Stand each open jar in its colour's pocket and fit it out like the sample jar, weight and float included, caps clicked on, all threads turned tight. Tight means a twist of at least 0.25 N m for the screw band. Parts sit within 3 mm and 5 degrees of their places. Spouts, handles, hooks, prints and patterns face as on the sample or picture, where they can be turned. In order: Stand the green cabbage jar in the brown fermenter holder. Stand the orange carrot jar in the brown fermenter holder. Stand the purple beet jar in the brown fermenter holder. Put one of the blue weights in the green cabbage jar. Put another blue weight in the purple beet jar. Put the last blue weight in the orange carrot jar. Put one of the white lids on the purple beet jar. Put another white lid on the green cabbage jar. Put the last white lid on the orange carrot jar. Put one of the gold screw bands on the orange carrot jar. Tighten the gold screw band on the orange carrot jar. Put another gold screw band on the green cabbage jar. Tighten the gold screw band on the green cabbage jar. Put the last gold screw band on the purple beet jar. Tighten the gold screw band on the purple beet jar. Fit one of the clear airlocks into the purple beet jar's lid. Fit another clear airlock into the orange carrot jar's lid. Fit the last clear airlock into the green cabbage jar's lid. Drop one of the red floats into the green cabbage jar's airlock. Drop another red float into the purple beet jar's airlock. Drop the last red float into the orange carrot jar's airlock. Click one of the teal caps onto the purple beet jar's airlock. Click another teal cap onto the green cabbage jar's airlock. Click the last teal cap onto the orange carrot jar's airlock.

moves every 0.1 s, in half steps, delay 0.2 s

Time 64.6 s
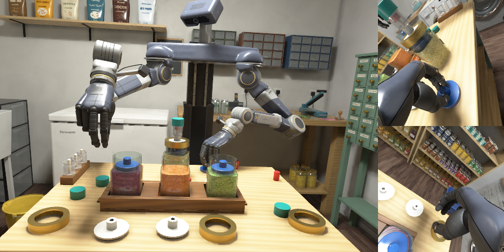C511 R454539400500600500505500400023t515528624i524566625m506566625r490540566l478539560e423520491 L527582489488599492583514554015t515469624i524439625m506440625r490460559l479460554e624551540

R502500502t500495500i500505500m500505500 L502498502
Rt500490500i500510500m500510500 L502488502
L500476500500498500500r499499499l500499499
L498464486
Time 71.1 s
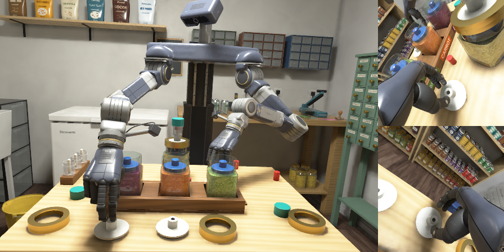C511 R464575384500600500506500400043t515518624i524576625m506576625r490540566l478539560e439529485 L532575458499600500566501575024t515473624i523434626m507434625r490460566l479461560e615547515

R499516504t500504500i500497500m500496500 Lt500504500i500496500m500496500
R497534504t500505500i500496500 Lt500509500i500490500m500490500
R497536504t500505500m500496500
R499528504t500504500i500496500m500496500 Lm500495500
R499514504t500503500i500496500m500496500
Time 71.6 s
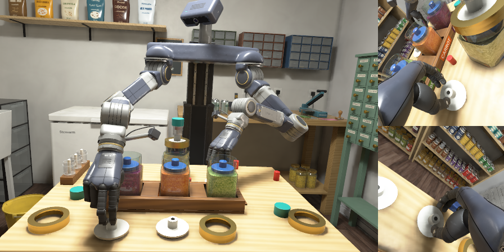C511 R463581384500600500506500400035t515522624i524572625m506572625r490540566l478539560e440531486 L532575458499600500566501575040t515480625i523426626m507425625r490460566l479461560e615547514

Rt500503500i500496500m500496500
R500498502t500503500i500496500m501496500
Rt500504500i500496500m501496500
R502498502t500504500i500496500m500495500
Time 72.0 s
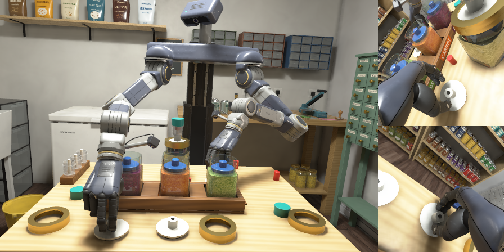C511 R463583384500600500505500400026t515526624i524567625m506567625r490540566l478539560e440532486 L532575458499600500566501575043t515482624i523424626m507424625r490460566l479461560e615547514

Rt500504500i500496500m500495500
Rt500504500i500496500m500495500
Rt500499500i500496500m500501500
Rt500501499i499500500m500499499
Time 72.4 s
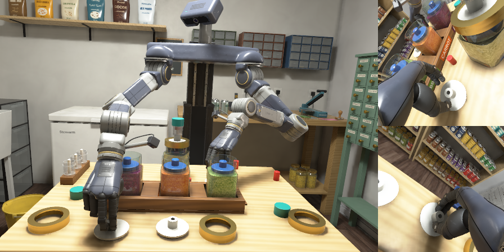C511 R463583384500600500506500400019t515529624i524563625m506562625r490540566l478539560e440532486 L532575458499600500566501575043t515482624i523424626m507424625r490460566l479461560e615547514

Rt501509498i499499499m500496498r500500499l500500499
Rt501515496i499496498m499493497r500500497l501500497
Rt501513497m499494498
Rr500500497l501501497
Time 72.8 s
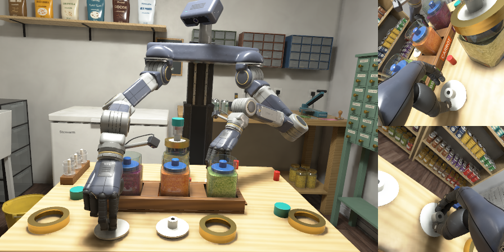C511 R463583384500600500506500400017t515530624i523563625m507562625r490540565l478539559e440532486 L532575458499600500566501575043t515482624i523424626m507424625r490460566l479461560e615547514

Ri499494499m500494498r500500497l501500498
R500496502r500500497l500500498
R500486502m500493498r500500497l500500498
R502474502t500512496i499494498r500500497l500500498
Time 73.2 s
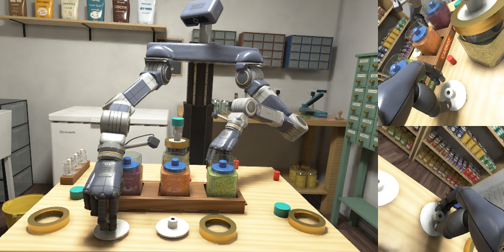C511 R463583384500600500506500400016t515531624i524563625m506562625r490540561l479540555e440532486 L532575458499600500566501575043t515482624i523424626m507424625r490460566l479461560e615547514

R501456504t500513496m500493497l500501498
R499440506r499501498l500501498
R500418510e481468495
R501402518t500514496i499494498r500501499l500501499
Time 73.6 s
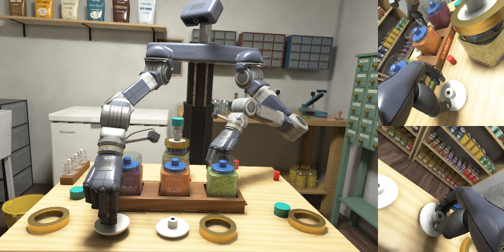C511 R463576384500600500506500400016t515531624i523562625m506561625r491540558l479540553e439529486 L532575458499600500566501575043t515482624i523424626m507424625r490460566l479461560e615547514

R499396530t501515496i499493498r500502499l500501499
R502402543t501516495m499492497
R501412559
R501426575r500501499e458488522
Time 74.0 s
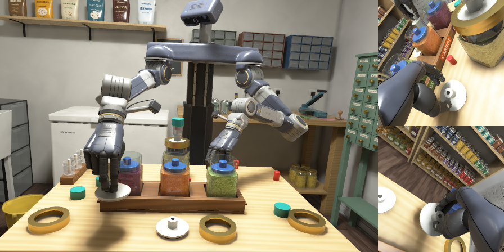C511 R463555389500600500505500400016t515531624i523562625m506561625r490542556l478542551e432523486 L532575458499600500566501575043t515482624i523424626m507424625r490460566l479461560e615547515

R501448589
R501470599
R500494591
R500510577
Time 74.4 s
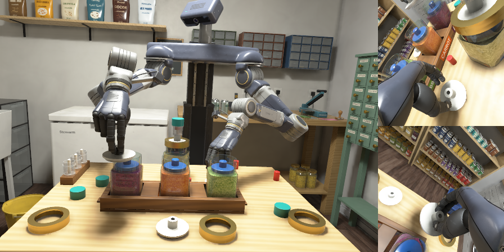C511 R463541409500600499505499400015t515531624i523562625m506561625r490543556l478542551e423525494 L532575458499600500566501575043t515482624i523424626m507424625r490460566l479461560e615547515

R502522555
R503524533e490518523
R502516514
hold
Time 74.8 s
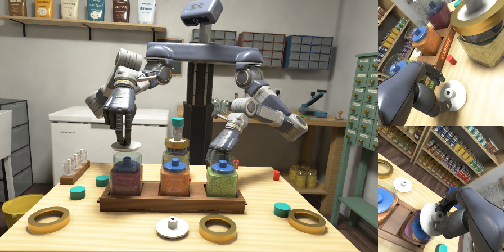C511 R463544420500600499505499400015t515531624i523562625m506561625r490543556l478542551e419531501 L532575458499600500566501575043t515482624i523424626m507424625r490460566l479461560e615547514

R502500502t500515495
hold
hold
R501506504498500500500
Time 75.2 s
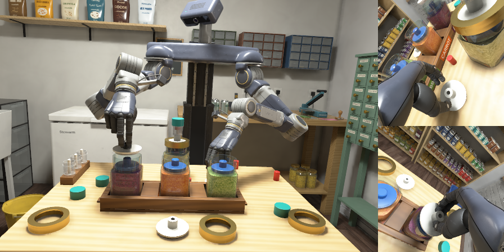C511 R463545421500600500505500400015t515531624i523562625m506561625r490543556l478542551e419531502 L532575458499600500566501575043t515482624i523424626m507424625r490460566l479461560e615547515

R501512506
R501514504498500500500
R500514502
R500514502
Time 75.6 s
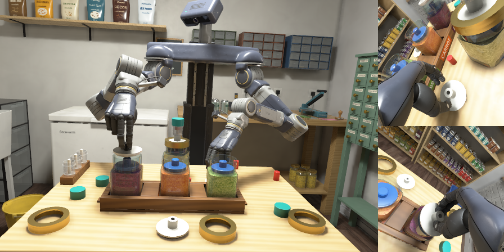C511 R464548422500600499506499400015t515531624i523562625m506561625r490543556l478542551e419533503 L532575458499600500566501575043t515482624i523424626m507424625r490460566l479461560e615547515

R500510502
hold
R502502502
R502502502
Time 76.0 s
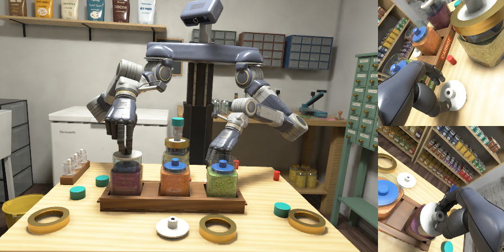C511 R463550422500600499506499400015t515531624i523562625m506561625r490543556l478542551e419534504 L532575458499600500566501575043t515482624i523424626m507424625r490460566l479461560e615547515

hold
Rt500511497i499494498m500494497 L502502500t500494500i500505500m500504500
R500500502t500504499i500498499m500498499 L500518500500500498500t500493500m500505500
Rt500499500i500501500m500501500 L500534500i500505500m500505500
Rt500498500i500503500m500502500 L498534500t500495500i500506500m500505500
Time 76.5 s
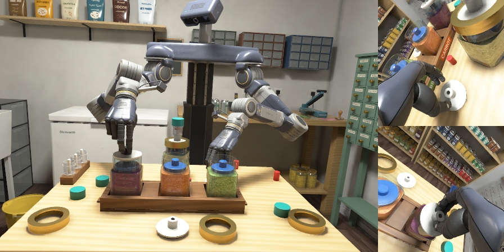C511 R464550422500600499506499400016t515530624i523562625m506561625r490543556l478542551e419535504 L532577458500600500566500575035t515477625i523428626m507427625r490460566l479461560e615547515

R502498502t500497500i500504500m500503500 L500528500t500496500i500506500m500505500
R502496502t500496500i500504500m500504500 L500516502500502500500t500496500i500506500m500505500
R502488502t500490500i500510500m500512500r500498504l501498502 L502504502t500495500i500506500m500505500
R502472502r500499503l500498505 L502498502i500506500m500505500
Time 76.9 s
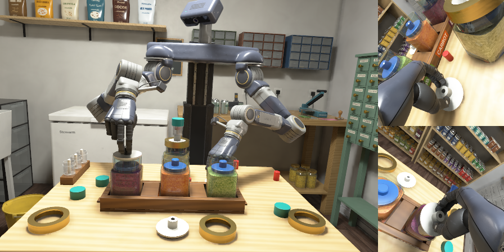C511 R463550422500600499506499400022t515528624i524566625m506564625r490543556l478542551e419534504 L532583457500600500567500575024t515473625i524434626m507433625r490460566l479461560e614549517

R504456503r500498506l500499504 Lt500501500i500501500m500505500
R524450502m501503500l500499502 Lm500505500
R544454501i500501500l500500502 Lt500493499i500504499m500501500
R546476501502500500500r500500502e515474468 Lt501485496i499508498m499502498r500500498l500500498
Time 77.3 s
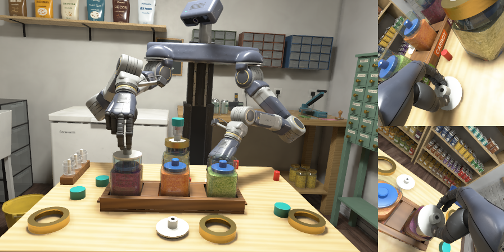C511 R464543422500600499505499400041t514519624i524575625m506575625r490541561l478540555e419530500 L532583458500600500567500574019t515472625i524437626m507438626r490460566l479461560e614549517

R534496501r500500502 Li499507498r500500497
R518504503r500500502l501500502 Li499507498m500504498r500500497l501500497
Rr500500502 Lt502487497i499508498m500505498r500500497
Rr500500502 Lr500500497l501500498
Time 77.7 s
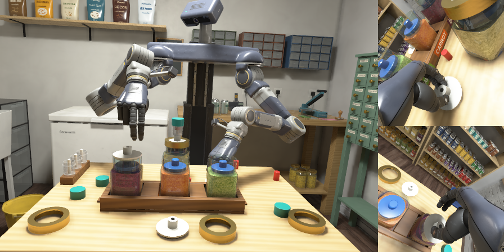C511 R473539421500600500505500400042t514518624i524575625m507576625r490540564l478540557e422527496 L532583458500600500567500574016t514469624i524438626m506438625r490460563l479461557e614549517

Rl500500501 Lt502487496i498509497r500500497l500500498
Lr500500497l500500498
hold
L500498502m500505498r500499497l500499498
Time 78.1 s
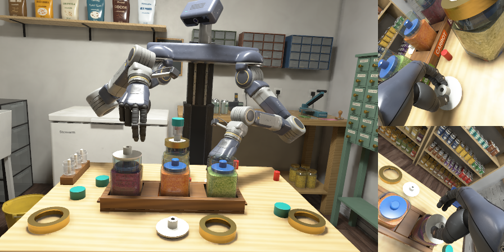C511 R473539421500600500505500400042t514518624i524575625m507576625r490540566l479540559e422527496 L532583458500600500567500574016t514469625i524438626m506438625r490460560l479460555e614549517

L500488502t502486496l500499498
L502474502500498500500l500499498
L502458500500496500500t502485496r499499499
L500444498500494500500l500499499e503474470
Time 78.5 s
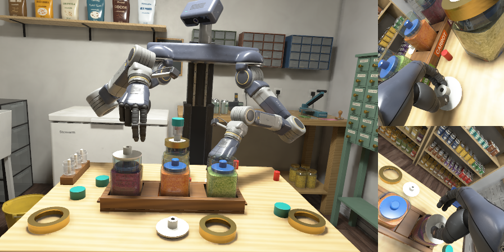C511 R473539421500600500505500400042t514518624i524575625m507576625r490540566l478540559e422527496 L532581458500600500567500574016t514470624i524438626m506438625r490459557l479459552e614549516

L499424494500492500500e501462456
L500408490500488500500i498509497m500506498r500498499l500499499e496456447
L501402480500488500500e492450444
L501404470500488500500e487442441
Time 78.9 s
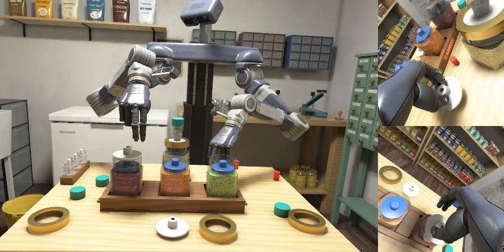C511 R473540421500600500505500400042t514518624i524575625m507576625r490540566l478540559e422527496 L532567456500600500563500578016t515469624i524438626m506438625r490458556l478458551e614541508

L499412455500488500500
L499422439500488500500
L500442423500488500500
L499466413500488500500
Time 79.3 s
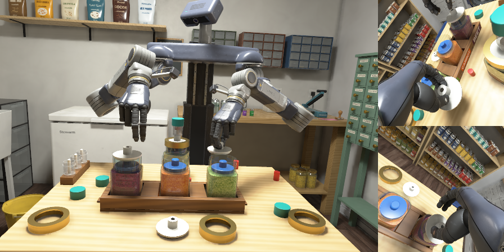C511 R473540421500600500505500400042t514518624i524575625m507576625r490540566l478540559e422527496 L532545446500600500554500584016t515469624i523438626m507439625r490457556l478458551e610529495

L500492419498488500500t503484495i499510497e474472474
L502510434498490500500t503482494i499511496m499506497
R502498502 L503520454498494500500
L502524474498496502500
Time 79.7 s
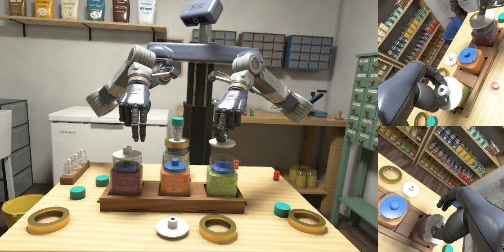C511 R473540421500600500505500400042t514518624i524575625m507576625r490540566l478540559e422527496 L531542430500600501547499588016t515469624i524438626m507439625r490457556l478458551e605522489

L502516490t502485496i498510497m500505498
Lt502488497i498509498m500504499
hold
Li498509497
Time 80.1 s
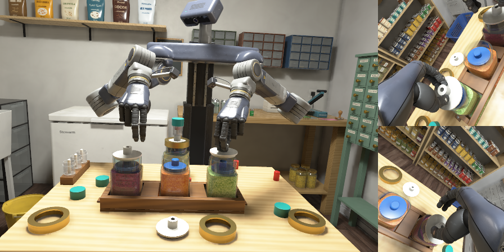C511 R473539421500600500505500400042t514518624i524575625m507576625r490540566l478540559e422527496 L531546424500600500545500589016t515469624i525438626m506439625r490457556l478458551e603524489

L502500502
L501506504500498502500
L501512504499498506500
L501514504
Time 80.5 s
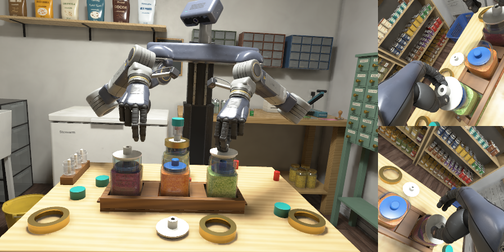C511 R473539421500600500505500400042t514518624i524575625m507576625r490540566l478540559e422527496 L531546424499600500545500589016t515470625i525439626m506439625r490457556l478458551e604524489

L503514505
L502514502
L500512502
hold
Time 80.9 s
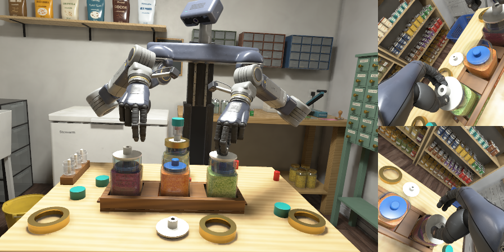C511 R473539421500600500505500400042t514518624i524575625m507576625r490540566l478540559e422527496 L532550424497600500544501590016t515470625i525439626m506439625r490457556l478458551e604527491

Lt502486496i498509497
L502502502t503484495i498510497
Lt503482494i497511496m500505497
R502500498 Lt502486496i498509497m500504498
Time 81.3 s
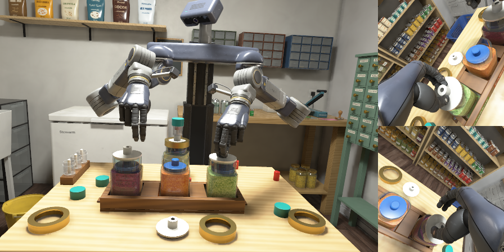C511 R473539421500600500505500400042t514518624i524575625m507576625r490540566l478540559e422527496 L531550425497600500544502590016t515470624i524439626m506439625r490457556l478458551e604528491

R512504488500498500500 Lt501496499i499503499m500501500
R524512473500494502500 L502500502t500501500i501500500m500499500
R535530457500490502500 Lt500503500i500498500m500498500
R542546448500488500500 Lt500503500i500497500m500497500
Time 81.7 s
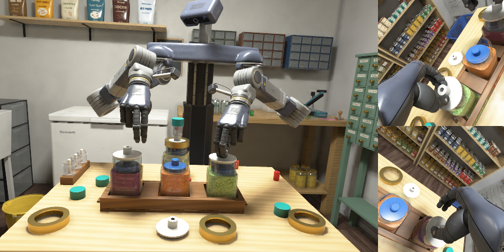C511 R476542417500600500509500400042t514518624i524575625m507576625r490540566l478540559e424527494 L531550424497600500544502590018t515471624i525437626m506438625r490457556l478458551e604528491

R547554446500488500500 L502496502t500504500i500496500m500496500
R547556446498488500500 L502488502t500510500i500488500m500488501r500502504l500502503
R544556448498488500500 L502470502t500517500i500482500m500481501l500501503
R542558450498488500500e544500476 L506462501t500523500i499477499m500476500r500502507l501502505
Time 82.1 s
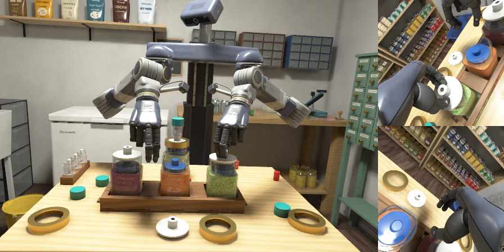C511 R485552406500600500517501401042t514518624i524575625m507576625r490540566l478540559e433528488 L532549424497600500544501590030t515476625i525431626m506432625r490457557l478459551e604527491

R542560450498488500500e546496475 L536484487502496500500t500526499i499475499m500475499r500500504l501501503
R540560449498488500500 L571514472500492498500t500523498i499480499m500477499r500500504e530502517
R537554457498490500500 L586538467500488498500r500500502l500500502e533514525
R531546466498492500500 L588546467500488500500i500494499m500493500r500500502e528520527
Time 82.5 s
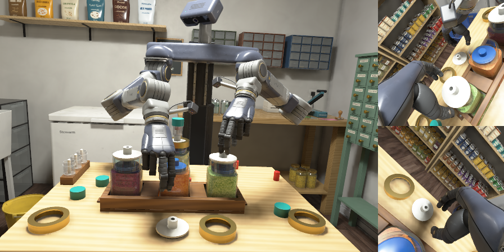C511 R495567393500600501527501404042t514518624i524575625m507576625r490540566l478540559e443528483 L542548420498600500541501591096t515509624i523398625m506397625r490459564l479460556e607525492

R519538479498494500500 L584548466500490500500r500500502l500500502e522522526
R510528487498496500500 L582550468500490498500e517520523
R503514494 L580552468498488498500r500501501l500500501e513518520
L580554468498488498500l501500501e509516518
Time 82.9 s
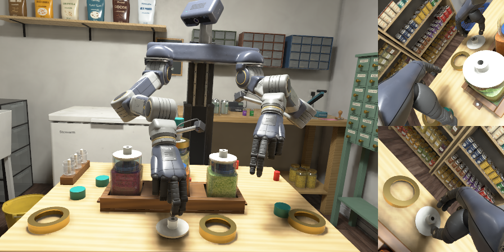C511 R499575388499600500531500405042t514518624i524575625m507576625r490540566l478540559e450528481 L558557413498600501534500594096t515512623i524394624m506393625r490459566l478460558e613530498

L580554468498488498500e506512513
R499498504 L578556469500488498500
L567552474500490498500
L554544480498492500500
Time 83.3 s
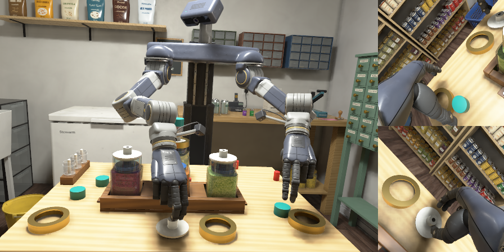C511 R499575388500600500531500405042t514518624i524575625m507576625r490540566l478540559e451528481 L576570405500600501525500597096t515512623i524394624m506394625r490460566l479460559e615533501

L536534487498494500500
L524526491498496498500
L511514496
L502502500500498500500
